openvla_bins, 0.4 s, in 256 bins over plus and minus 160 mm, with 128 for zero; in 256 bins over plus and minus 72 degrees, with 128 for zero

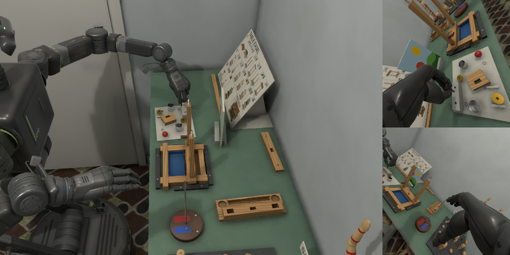R -198 165 839, 37 50 79, 79 -61 1, 96, tips 15 -12 123, 21 106 124, 4 106 125, -13 107 122, -28 104 102. L -49 -126 1436, 14 63 76, -55 -59 59, 3, tips 14 -38 124, 24 -56 126, 6 -55 125, -10 -41 58, -22 -41 53. Base. Camera 1021, 0 -71 -71

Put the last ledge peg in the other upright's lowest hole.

128 128 128 128 128 128 255 128 128 128 128 128 128 128 128 128 128 128 128 128 128 128 108 164 89 142 151 122 1 128 128 128 128 128 128 128 128 128 128 128 128 128 128 128 128 128 128
